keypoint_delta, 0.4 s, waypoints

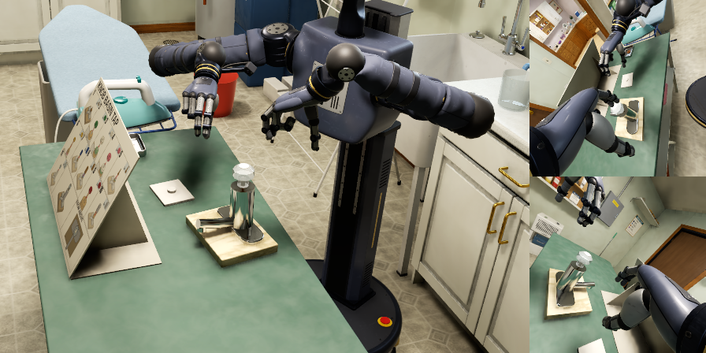R -95 726 1454, -4 87 -50, -7 -50 -86, 73, tips 15 3 124, 24 91 125, 7 91 125, -10 40 66, -22 39 60. L 100 657 1310, 2 100 -1, 88 -2 -48, 88, tips 15 5 124, 24 -98 126, 7 -98 126, -10 -40 66, -21 -40 59. Camera 919, 3 50 87, 100 -6 0

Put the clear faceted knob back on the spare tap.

R500501500501501503500496496t500500500i500500500r500500500l500500500 L502499502502501498494500501t500501500i500499500m500500500r500500499l500500500
